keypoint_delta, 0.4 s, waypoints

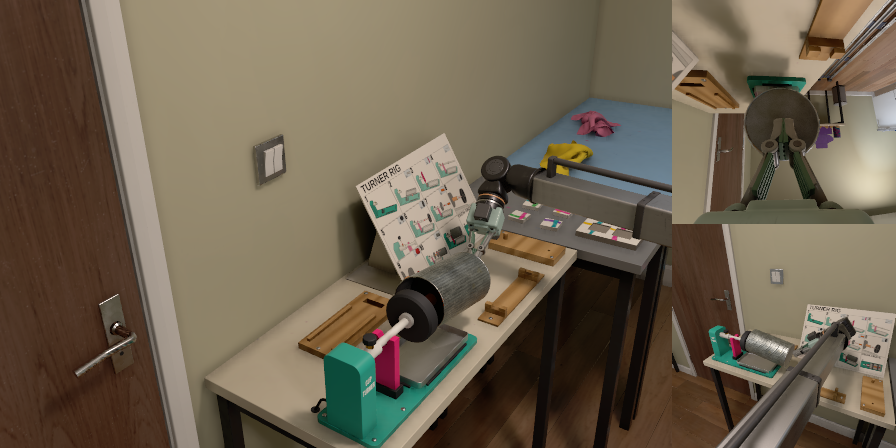R 265 788 1348, -37 62 -69, 88 0 -48, 0. Camera 915, -2 45 89, 100 5 0

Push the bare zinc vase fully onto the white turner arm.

R494506493500500500500500500
